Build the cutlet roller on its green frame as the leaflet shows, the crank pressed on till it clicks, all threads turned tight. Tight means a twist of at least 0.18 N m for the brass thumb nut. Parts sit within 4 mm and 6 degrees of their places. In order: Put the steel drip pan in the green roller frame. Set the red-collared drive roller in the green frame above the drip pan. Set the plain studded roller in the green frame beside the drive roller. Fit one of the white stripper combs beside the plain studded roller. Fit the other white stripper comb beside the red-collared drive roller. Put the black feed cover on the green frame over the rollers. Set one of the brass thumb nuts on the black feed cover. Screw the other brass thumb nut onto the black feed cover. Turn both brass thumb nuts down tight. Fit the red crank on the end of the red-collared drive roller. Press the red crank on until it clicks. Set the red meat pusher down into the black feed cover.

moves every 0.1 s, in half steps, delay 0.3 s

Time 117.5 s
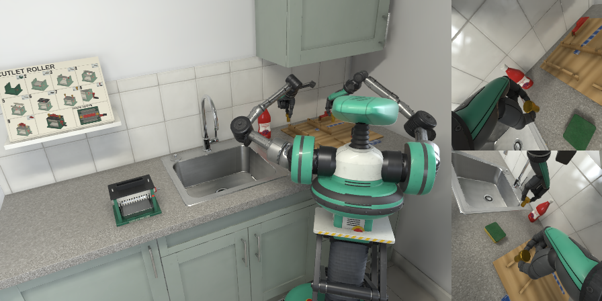C528 R619663636500600500413500549011t516529624i516566625m506545563r490543556l478542551e690655576 L564664647500600499521499402012t516473624i516436625m506455562r490457556l478459551e500654579

B469527538
B473524534
B477521529
B481518524
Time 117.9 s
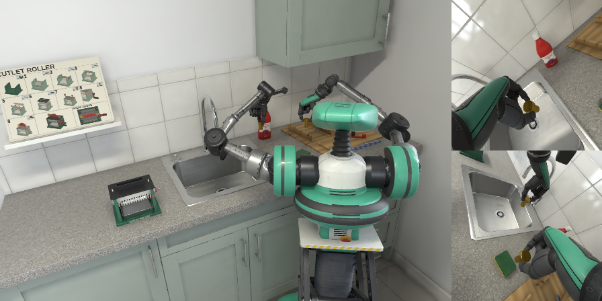C528 R585662624501600500407501538012t514528624i515566625m506545563r490543556l478542551e665655574 L530664628500600499534499406012t516473624i516436625m506455562r490457556l478459551e476654554

B486513518
B491509512
hold
B499504504
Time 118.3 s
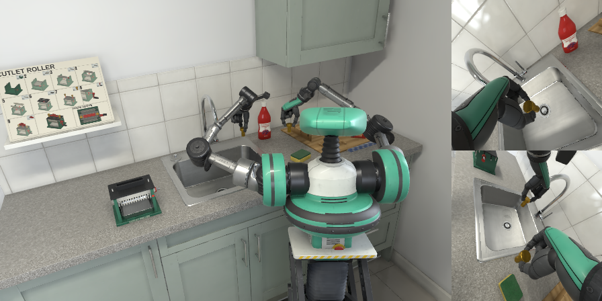C528 R566662615501600500405500530012t514528624i515566625m506545563r490543556l478542551e650655572 L510664614500600499541499409012t516473624i516436625m506455562r490457556l478459551e464654538

B500508507
Rt502513497 B499516514
B499524521
B498531528
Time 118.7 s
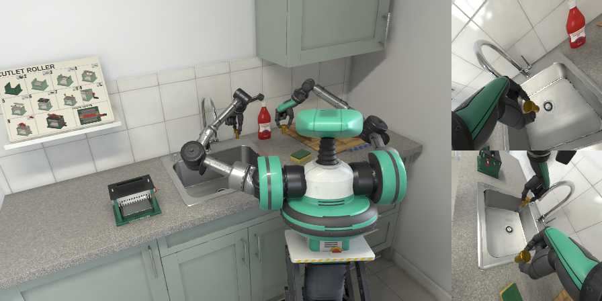C528 R561663614500600500404500528012t514528624i515566625m506545563r490543556l478542551e646655572 L505664612500600499543499410012t516473624i516436625m506455562r490457556l478459551e461654535

B498538533
B497543538
B497548542
B496551546
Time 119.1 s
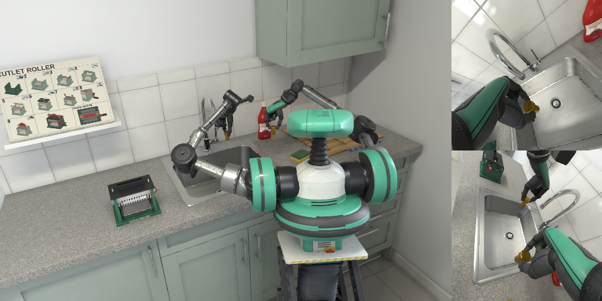C528 R542662612500600500402500522011t515529624i515566626m506545563r490543556l478542551e628655576 L487664606500600499549499413012t516473624i516436625m506455562r490457556l478459551e445653525

L498498497502500499500 B495555549
B495557551
B495558552
B495558552
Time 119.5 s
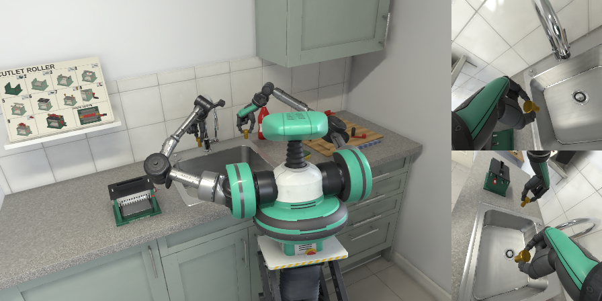C528 R507663605500600500400500509011t515529624i515566626m506545563r490543556l478542551e594655580 L452664592500600499560499420012t516473624i516436625m506455562r490457556l478459551e420654505

L502498499 B495558552
B496556550
B496553548
B496550544
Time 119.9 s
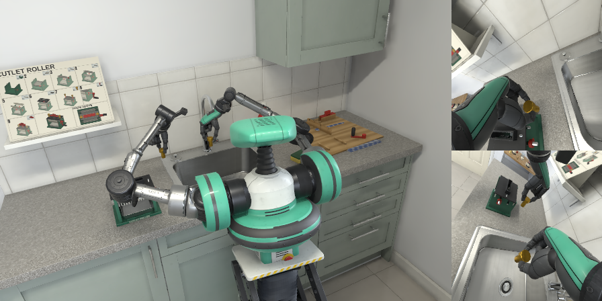C528 R465663590500600500400500494011t515529624i515566626m506545563r490543556l478542551e555655579 L413664569501600500571499430012t516473624i516436625m506455562r490457556l478459551e395654478

B497546540
R504498499 B498540535
B498533530
B498527525
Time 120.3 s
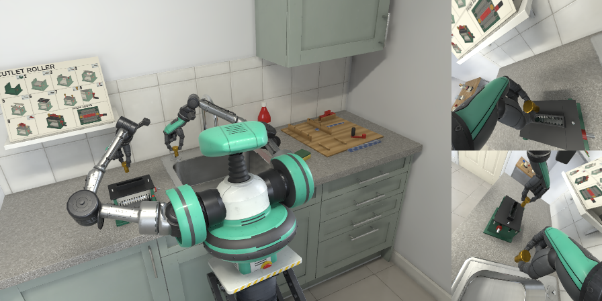C528 R430663571500600500402501480011t515529624i515566626m506545563r490543556l478542551e522655573 L381664544501600500580499440012t516473624i516436625m506455562r490457556l478459551e376654452

Lt503487496i501511497 B499520518
B500513511
hold
L505498504t500488497
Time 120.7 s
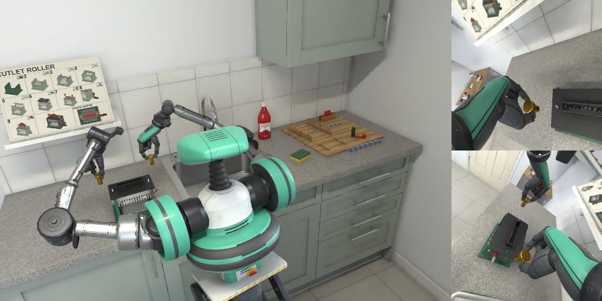C528 R410663557501600500404501472011t515529624i515566626m506545563r490543556l478542551e504655568 L364664526501600500585499447012t516473624i516436625m506455562r490457556l478459551e368654437

hold
hold
hold
hold
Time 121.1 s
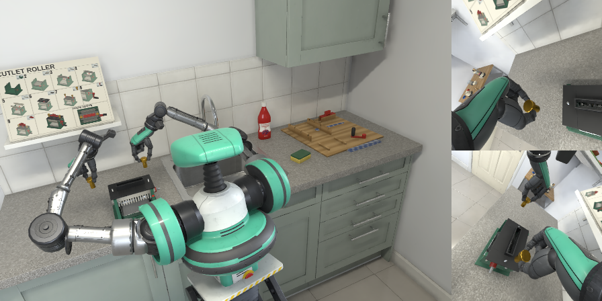C528 R407663555500600500404500471011t515529624i515566626m506545563r490543556l478542551e502655567 L361664523501600500585499448012t518472624i515436625m506455562r490457556l478459551e367654435

hold
hold
hold
R503524493500498500500
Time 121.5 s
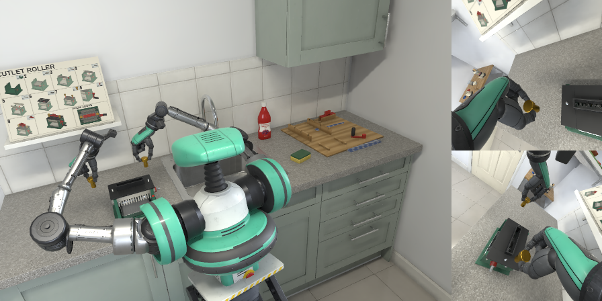C528 R407663555500600500404500471011t515529624i515566626m506545563r490543556l478542551e502655567 L361664523501600500585499448012t517472624i515436625m506455562r490457556l478459551e367654435

R501548487498496501500
R503560486498496501500
R504554488498496501500t500512497i502487496
R502536492 Lt499488497i502512497
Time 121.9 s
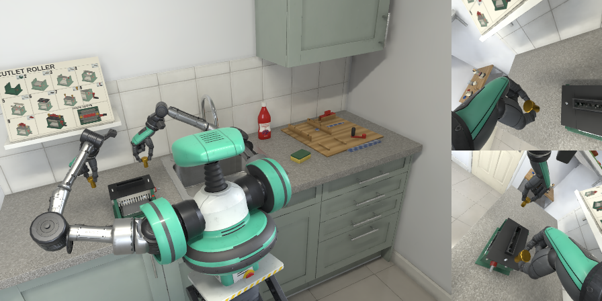C528 R407666555500600500405500470011t515529624i515566626m506545563r490543556l478542551e503659568 L361664523501600500585499448012t517472624i515436625m506455562r490457556l478459551e367654435

R501518497
R502510499
R502512499
R500512500
